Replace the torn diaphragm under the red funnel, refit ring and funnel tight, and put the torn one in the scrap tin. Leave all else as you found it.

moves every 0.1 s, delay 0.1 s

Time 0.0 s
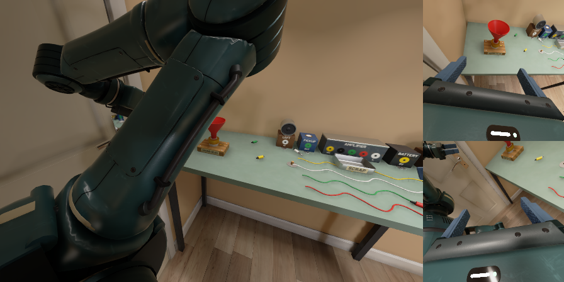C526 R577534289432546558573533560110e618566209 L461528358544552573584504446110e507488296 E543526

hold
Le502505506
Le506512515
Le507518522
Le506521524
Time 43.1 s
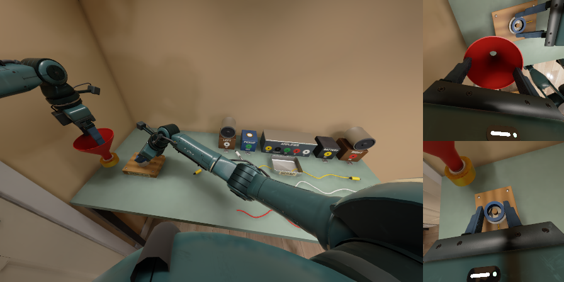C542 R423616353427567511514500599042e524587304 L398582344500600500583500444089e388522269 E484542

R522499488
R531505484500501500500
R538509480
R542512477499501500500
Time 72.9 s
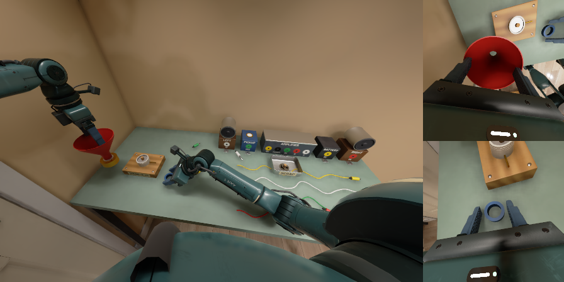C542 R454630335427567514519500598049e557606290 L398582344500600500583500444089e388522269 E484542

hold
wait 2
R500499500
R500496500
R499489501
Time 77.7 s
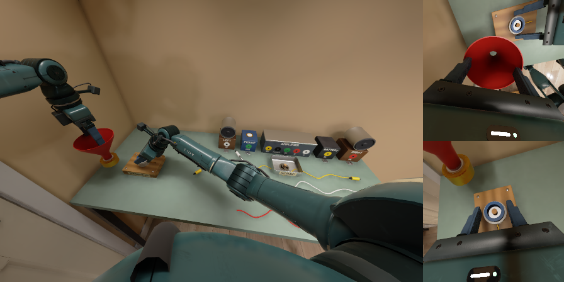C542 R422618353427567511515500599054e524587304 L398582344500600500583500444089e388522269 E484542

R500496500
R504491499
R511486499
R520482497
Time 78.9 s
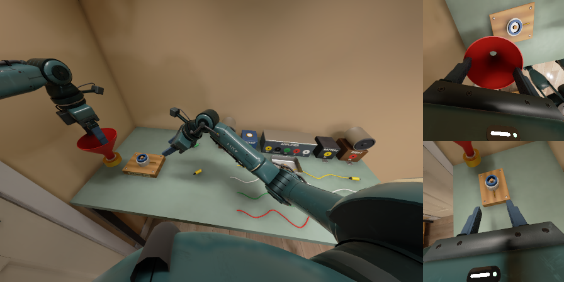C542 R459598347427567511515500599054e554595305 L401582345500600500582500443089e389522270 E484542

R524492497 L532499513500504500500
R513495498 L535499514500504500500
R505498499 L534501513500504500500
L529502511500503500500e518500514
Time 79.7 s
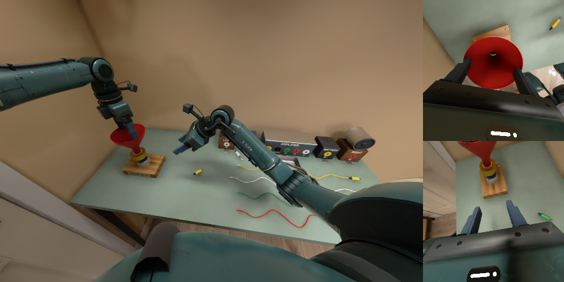C542 R468595346427567511515500599054e562595304 L423584354500600500577500436089e402523282 E484542

L501501500
hold
L500500500
hold
L500501500
L500504501
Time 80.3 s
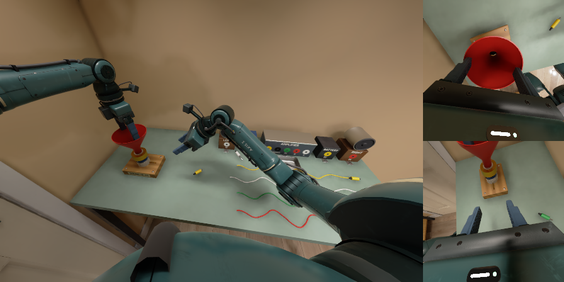C542 R468595346427567511515500599054e562595304 L424584354500600500577500436089e403523282 E484542

L499508501
L499511501
L500511501
L500509500
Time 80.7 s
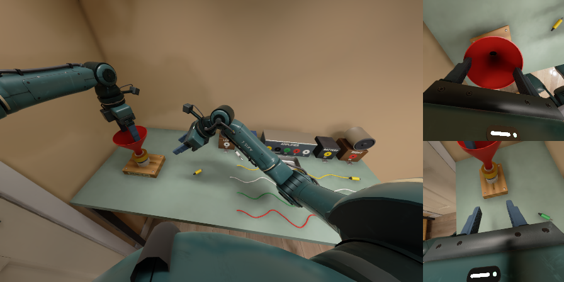C542 R468595346427567511515500599054e562595304 L423587354500600500577500436089e403525282 E484542

L500506500
L500504500
L500502500501509500500
L500502500501526499500
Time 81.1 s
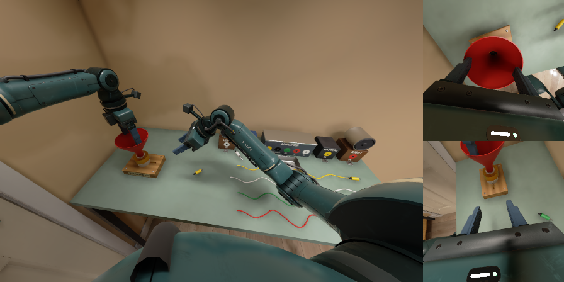C542 R468595346427567511515500599054e562595304 L423590354500600500577500436089e403527283 E484542

L499502502501541499500
L499502502501551499500e499503499
L499502502501556499500
L499502502501557499500
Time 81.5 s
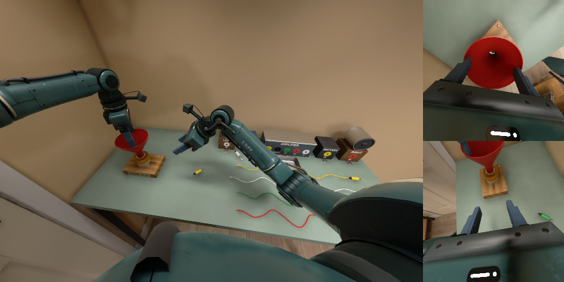C542 R468595346427567511515500599054e562595304 L424590354500600500534500406090e402528283 E484542

L498502502501557499500e500503501
L498502503502558499500
L498502503502558498500
L498502503502557498500e498505500
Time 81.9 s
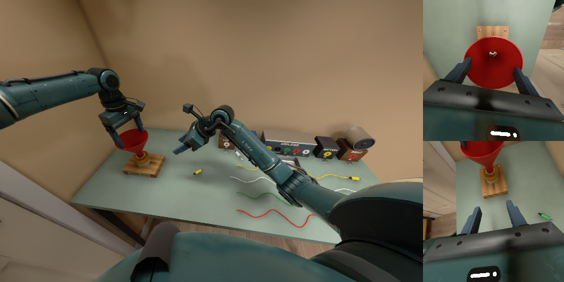C542 R468594346427567511515500599054e562595304 L423590354499600499444499417090e402530283 E484542

L499502503503557498500
L499502504503557498500e497501497
L499502504503557497500e497502498
L499502504503558496500e496503498
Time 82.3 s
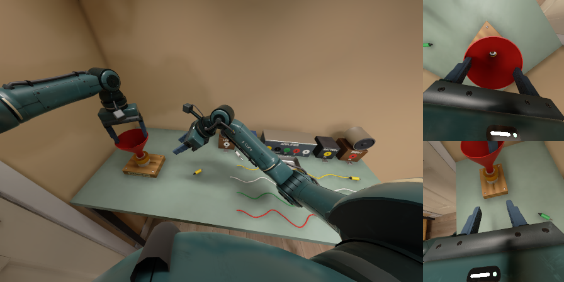C542 R468594346427567511515500599054e562595304 L423590354498600498401498485090e402530284 E484542

L500502504503558496500
L500502503502557496500
L500502503502557496500
L500502503501557496500e498503499
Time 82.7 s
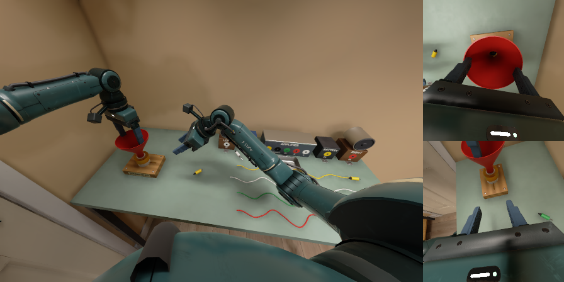C542 R468595346427567511515500599054e562595304 L423590354497600499417498555089e402531283 E484542

L500502503501558496500
L500502502500558497500
L500502502500557497500e500503501
L500502502500557497500
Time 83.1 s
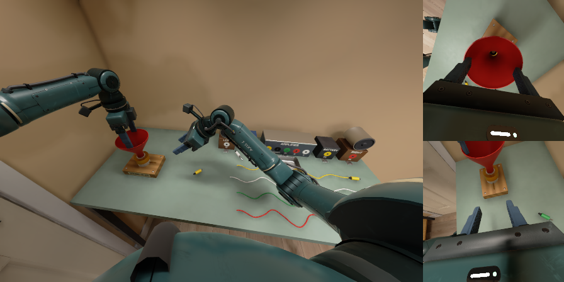C542 R468595346427567511515500599054e562595304 L423590354498600501486499599090e401533283 E484542

L500502502500557498500
L500502502500557498500
L499502502501558499500e500501500
L499503502501558499500
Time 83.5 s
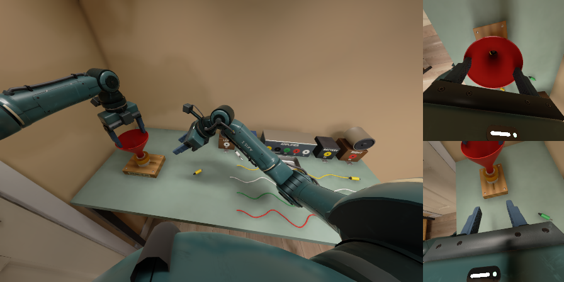C542 R468595346427567511515500599054e562595304 L424590354500600500563500577090e401534283 E484542

L499502502501554498500
L499502502502548498500
L499502502502535498500e497501498
L499502502502518498500
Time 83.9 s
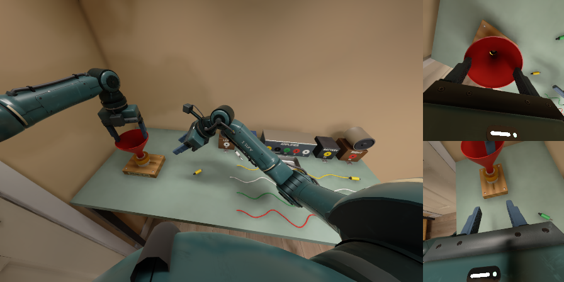C542 R468595346427567511515500599054e562595304 L423590354499600499599501510090e401535283 E484542

L499502502501505498500
hold
hold
L499502502501500498490
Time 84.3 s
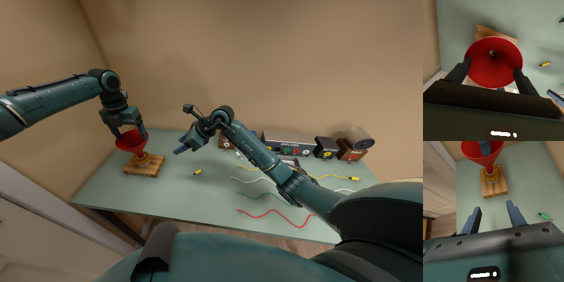C542 R468595346427567511515500599054e562595304 L424590354499600499600501495090e401534283 E484542

hold
hold
hold
L500500499500490500500
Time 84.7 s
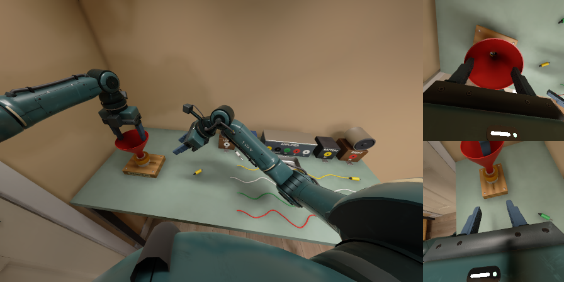C542 R468595346427567511515500599054e563595304 L423591354500600500600500495080e401535283 E484542

L500500500500474500500
L500500500499459500500e500496499
L500500500499449500500
L501499500499444501500
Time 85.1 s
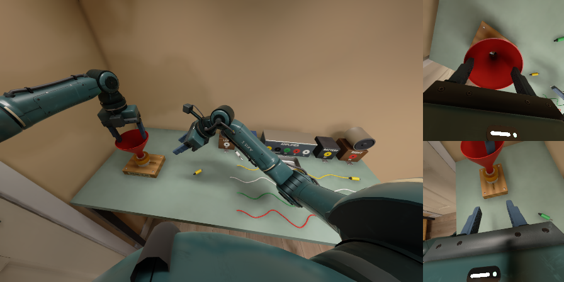C542 R468595346427567511515500599054e563595304 L423591354500600500596500528080e401534282 E484542

L500500500499443501500
L500500500499443500500e500497500
L500500500499443500500
L500499500499443501500
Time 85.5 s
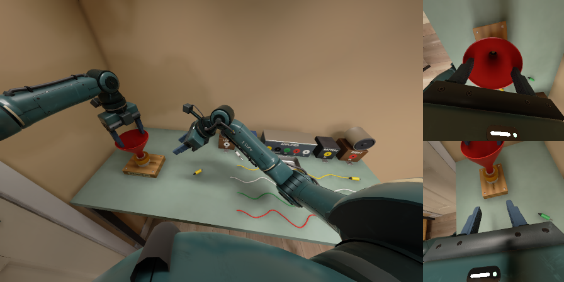C542 R468595346427567511515500599054e563595304 L423591354501600500535499594080e400533282 E484542

L501500500498443501500
L500500500499443500500e501495501
L500500500499443500500
L499499500499443501500
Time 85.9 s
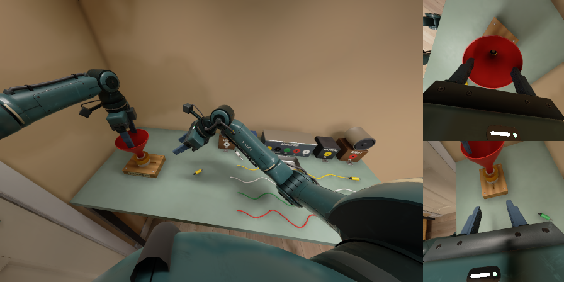C542 R468595346427567511515500599054e562595304 L423591354500600500454500589080e401532282 E484542

L500500500499443501500
L500500500499443501500e500497499
L500500500499443500500
L500499501499443500500
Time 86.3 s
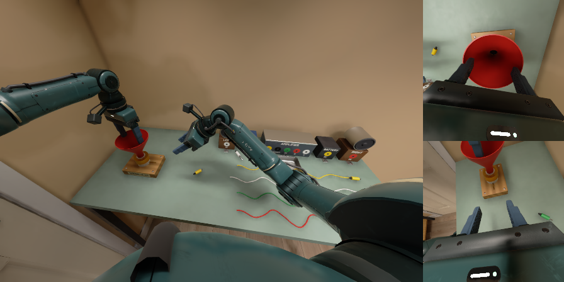C542 R468594346427567511515500599054e562595304 L423591354500600500406500535080e401532282 E484542

L500501500499443500500e501497501
L500500500499443501500
L500499500499443501500
L500500500499443500500e501495500
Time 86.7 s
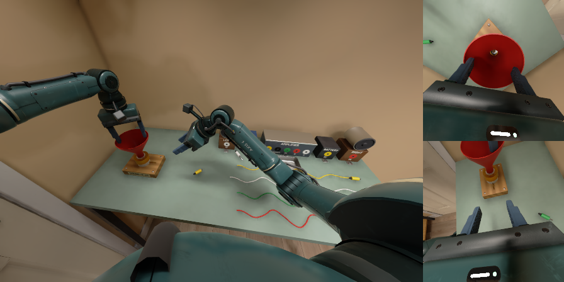C542 R468595346427567511515500599054e562595304 L423590354500600500416500445080e401530283 E484542

L500500500499443500500
L500500500499443500500
L501500500499443500500
L500500500499443501500e501496500
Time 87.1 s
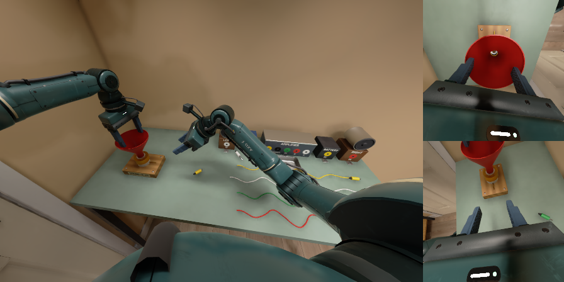C542 R468595346427567511515500599054e562595304 L423591354501600500485500401080e401529283 E484542

L500500500499443501500
L499500500499446501500
L500500500499452500500e502495500
L500500500499465500500
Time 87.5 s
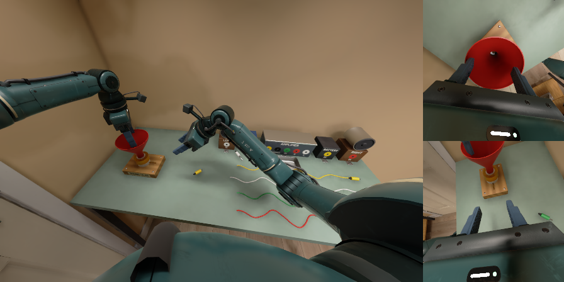C542 R468595346427567511515500599054e562595304 L423591354500600500561500420080e402528283 E484542

L500499500500483500500
L500500500
hold
hold
